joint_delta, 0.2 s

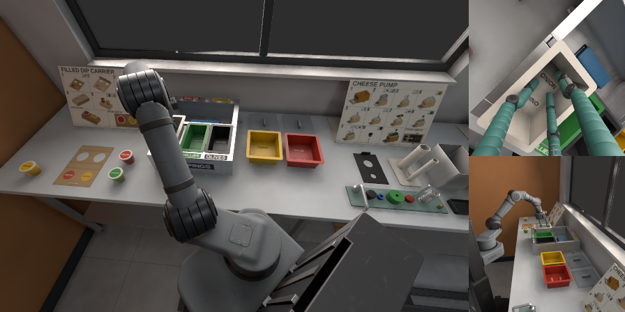R joints -29 45 39 82 -25 55 112, 655 -96 116, 16 -19 -97, 66 -71 25, 55. Torso joints 732. Base. Head -42 52. Camera -4 118 740, 46 -41 -79, -67 -74 0

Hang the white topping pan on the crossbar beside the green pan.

R487515526515508450522502 B500500500 E499500
